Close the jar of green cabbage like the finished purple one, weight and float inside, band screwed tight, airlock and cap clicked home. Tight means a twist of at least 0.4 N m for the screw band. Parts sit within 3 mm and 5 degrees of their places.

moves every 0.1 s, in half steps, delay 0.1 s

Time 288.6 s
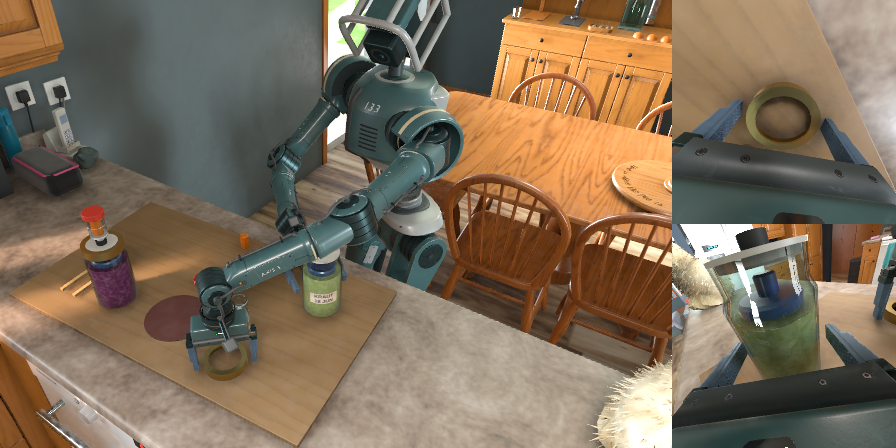C536 R492701477540518410409500459110e461688601 L441720432500600500402500479110e507645462

hold
hold
hold
R500500500500500500476 L500500498500498498476
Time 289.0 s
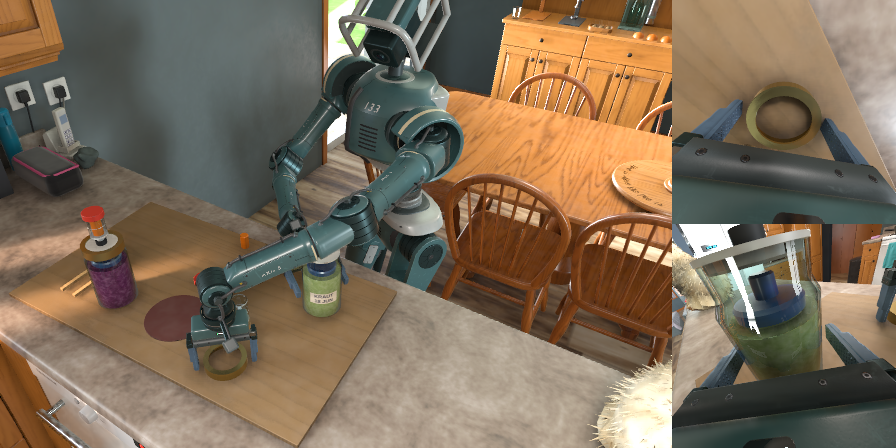C536 R492702475540518410408500460110e462688599 L441720432500600500402500479110e507645462

hold
L500500502500500500500
hold
hold
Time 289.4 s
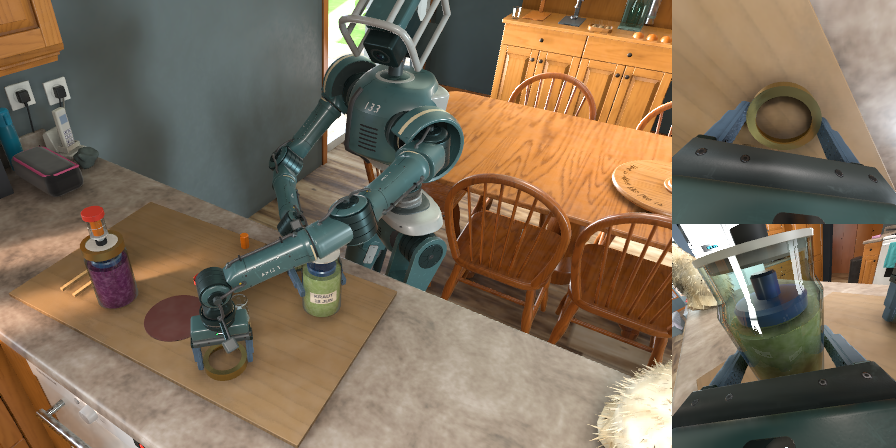C536 R493702475540518410409500459093e462688599 L441720432500600500402500478092e506645463

hold
L500490498500500500494
R496500499500502500490 L502468498
L513442498500498500500
L526422501500494500500
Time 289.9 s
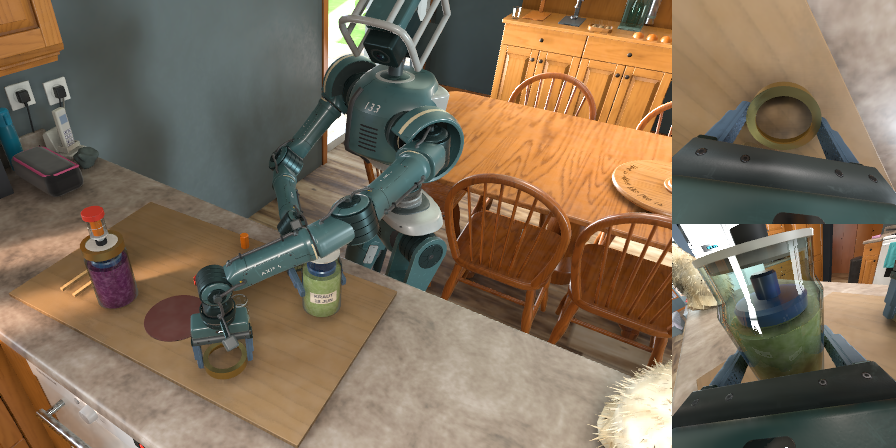C536 R493702475540518410409500459093e462688599 L441717432500600500402500478091e508643461

L544412502500490498500
L558414504500486498500
L567420510500482498500e584450464
L574424515500480500500
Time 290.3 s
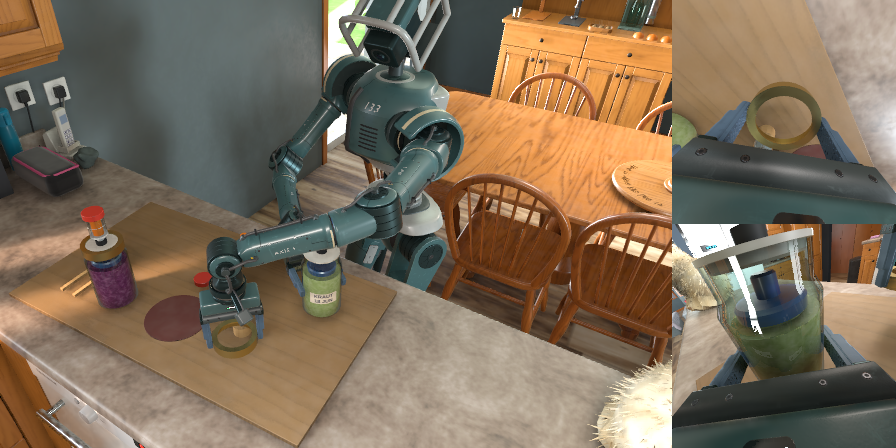C536 R493702475540518410408500460093e462688599 L449700432500600500404500472091e520634453

L577430522502478498500
L578434530502478498500
L579440538500480498500
L577444548500480498500
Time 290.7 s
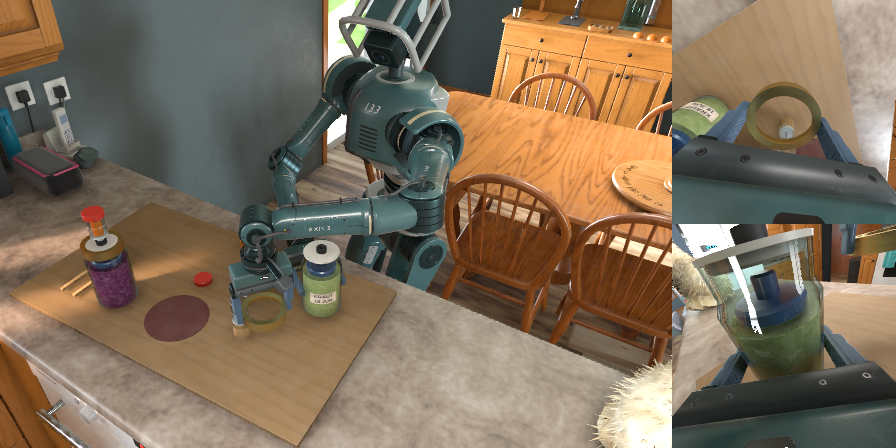C536 R493702475539518410408500460093e461687599 L465685437500600500410500457091e539627448

L573448558500480498500
L569454567500478498500
L564460576500478498500
L556468583502480498500
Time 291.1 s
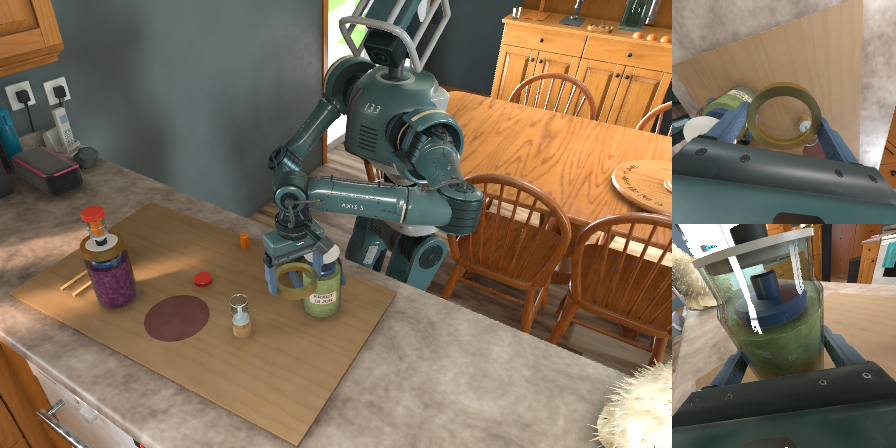C536 R493702475539518410408500460093e461687599 L481673451500600499418499443091e557626446

L545478591502482498500e524492502
L538486598500484498500
L525496588500490498500
L514508568502494498500
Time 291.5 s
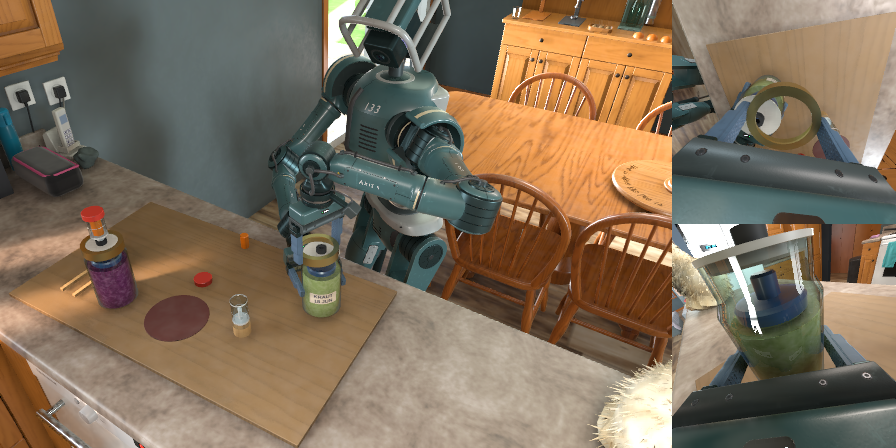C536 R492702475539518410408500460093e461687599 L490668469500600499425499433091e560625447

L505512543
L500508520
hold
hold
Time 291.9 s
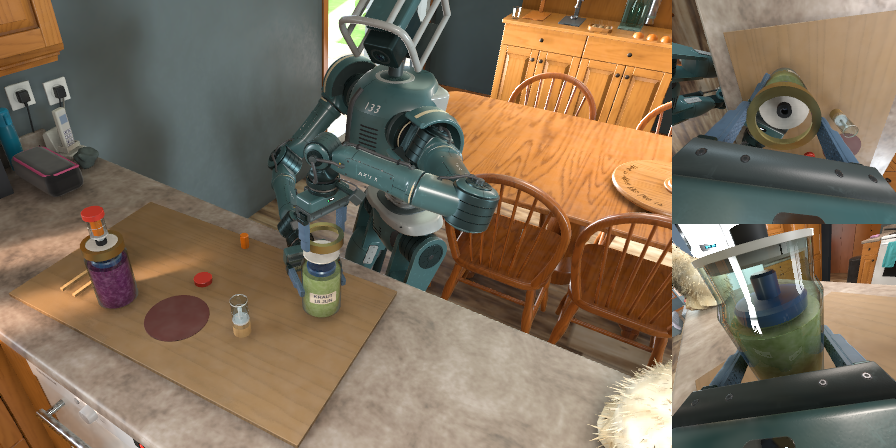C536 R492702475539518410408500460093e461687599 L491670477500600500427500432091e559625447

hold
hold
hold
L498500500
hold
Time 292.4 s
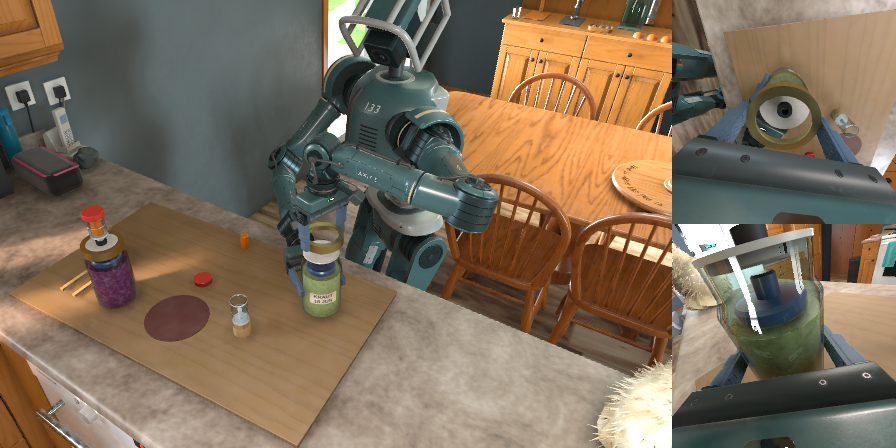C536 R492702475539518410408500460093e461687599 L491670477500600500427500432091e559625447

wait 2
L496520501
L493540503
L494540501
L496526501
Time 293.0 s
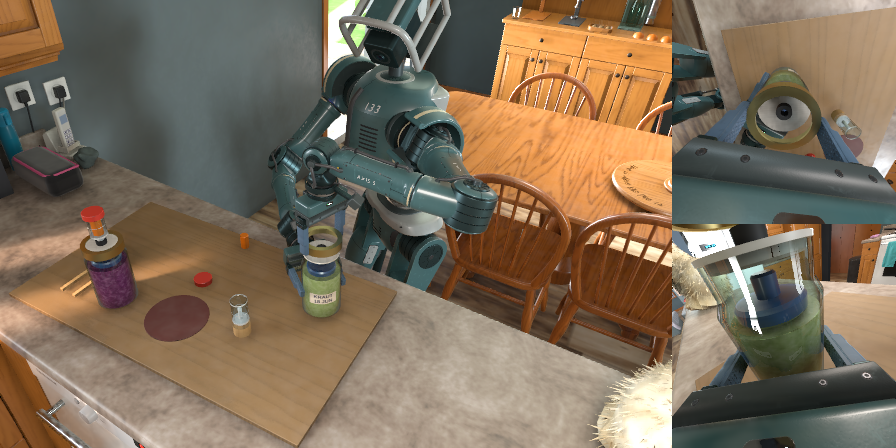C536 R492702475539518410408500460093e461687599 L490674477501600500427501432091e558626447

L500516500
L500514500
L500516500
L500516500
